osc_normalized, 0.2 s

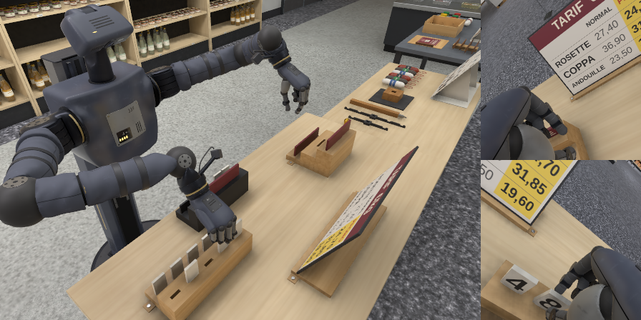R 591 -131 114, 0 0 -100, 100 -10 0, 8, tips 15 31 125, 16 63 125, 6 44 74, -10 40 66, -21 39 60. L 558 300 271, 0 0 -100, -100 0 0, 8, tips 15 -31 125, 16 -63 126, 7 -44 74, -10 -40 66, -21 -39 59. Camera 924 -545 758, -44 66 -61, 83 55 0

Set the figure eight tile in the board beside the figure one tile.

[0.000, 0.000, 0.000, 0.000, 0.000, 0.000, 0.93, 0.001, 0.030, 0.000, 0.004, -0.029, -0.003, 0.000, 0.000, 0.000, 0.000, 0.000, 0.000, 0.000, 0.000, 0.000, 0.000, 0.000, 0.000, 0.000, 0.000, 0.000, 0.84, 0.000, 0.000, 0.000, 0.000, 0.000, 0.000, 0.000, 0.000, 0.000, 0.000, 0.000, 0.000, 0.000, 0.000, 0.000]
